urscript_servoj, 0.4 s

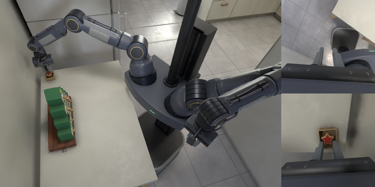R joints 46 56 -6 52 -9 57 -114, 440 -642 52, 0 1 -100, 93 -37 -1, 25. L joints -46 -31 -42 130 -41 80 18, 236 322 295, 0 0 -100, 0 -100 0, 25. Torso joints 588. Base. Camera 637 374 1012, -45 -40 -80, -73 68 7
servoj([0.8058, 0.9835, -0.1131, 0.9012, -0.1560, 1.0034, -1.9823]) # right
rq_move(197) # right
servoj([-0.8116, -0.5365, -0.7405, 2.2643, -0.7106, 1.4020, 0.3216]) # left
rq_move(197) # left
set_torso([0.588])
set_base([0.000, 0.000, 0.0000])

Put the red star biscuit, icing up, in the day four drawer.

servoj([0.8112, 1.0036, -0.1117, 0.8934, -0.1560, 0.9908, -1.9830]) # right
rq_move(202) # right
set_base([0.000, 0.000, 0.0001])
